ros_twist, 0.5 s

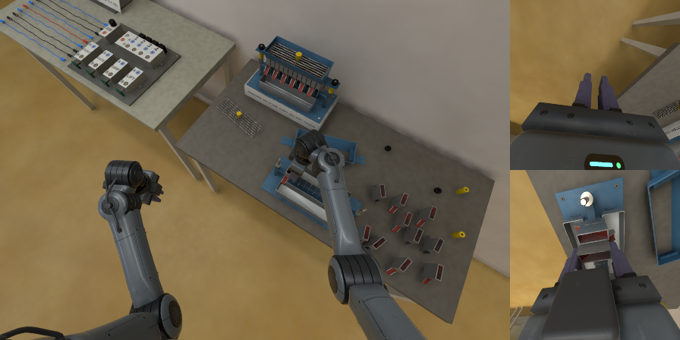R 547 -98 164, 0 0 -100, 91 -41 0, 54. L 361 370 206, 0 0 -100, 100 0 0, 17. Base. Camera 215 9 966, 36 6 -93, 16 -99 0

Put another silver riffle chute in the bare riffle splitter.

right_twist: {linear: {x: 0.002, y: -0.001, z: -0.052}, angular: {x: 0.00, y: 0.00, z: 0.00}}
right_gripper: {position: 0.049}
left_twist: {linear: {x: 0.000, y: 0.000, z: 0.000}, angular: {x: 0.00, y: 0.00, z: 0.00}}
left_gripper: {position: 0.017}
cmd_vel: {linear: {x: 0.000, y: 0.000}, angular: {z: 0.000}}
